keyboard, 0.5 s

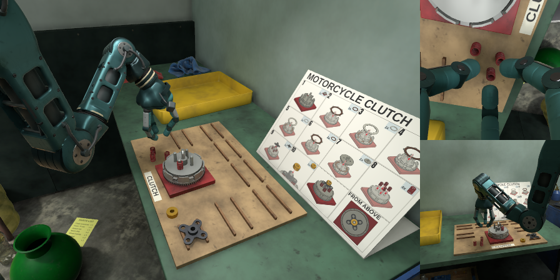R -148 416 661, 1 100 0, -99 1 -13, 24, tips 0 -21 152, 18 10 152, -18 10 153. Base. Camera 546, 1 56 83, 100 -1 0

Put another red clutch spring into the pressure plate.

> a34 f53 w43 e3 index 1 1 0
